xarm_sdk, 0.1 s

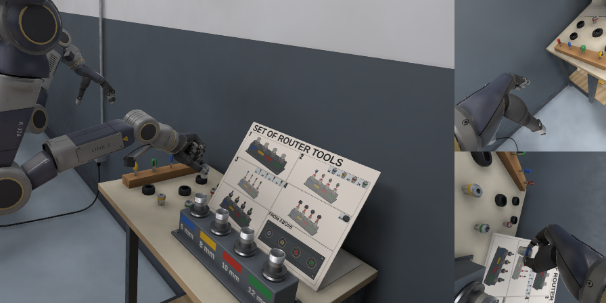R 500 -209 151, 64 -47 -62, 59 81 0, 8, tips 15 32 124, 15 65 125, 7 45 62, -10 43 56, -22 42 50. L 383 339 219, 0 0 -100, -98 19 0, 96, tips 15 12 123, 21 -106 124, 4 -106 125, -13 -107 122, -28 -104 102. Base. Camera -28 -929 529, 61 72 -34, 78 -61 11
right.set_servo_cartesian([500.1, -208.5, 151.0, -179.9, 52.0, 143.8])
right.set_gripper_position(73)
right.move_thumb(15.4, 31.6, 124.1)
right.move_index(15.0, 65.1, 125.1)
right.move_middle(6.8, 44.7, 62.4)
right.move_ring(-10.4, 42.5, 55.6)
right.move_little(-22.1, 41.9, 50.5)
left.set_servo_cartesian([383.2, 339.2, 219.1, -180.0, -0.2, -101.1])
left.set_gripper_position(850)
left.move_thumb(15.0, 12.0, 123.1)
left.move_index(21.1, -105.7, 124.2)
left.move_middle(4.0, -106.2, 125.3)
left.move_ring(-12.5, -106.9, 121.5)
left.move_little(-28.1, -104.4, 102.2)
base.move(0.0, 0.0, 0.0)

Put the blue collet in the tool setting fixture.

right.set_servo_cartesian([467.9, -250.9, 162.1, -179.8, 52.0, 142.3])
right.set_gripper_position(0)
right.move_thumb(16.5, 44.6, 119.9)
right.move_index(17.0, 51.2, 121.2)
right.move_middle(6.7, 44.8, 62.3)
right.move_ring(-10.6, 42.8, 55.3)
right.move_little(-21.7, 41.9, 50.5)
left.set_servo_cartesian([383.3, 339.4, 219.1, -180.0, -0.2, -101.1])
base.move(0.1, 0.0, 0.0)
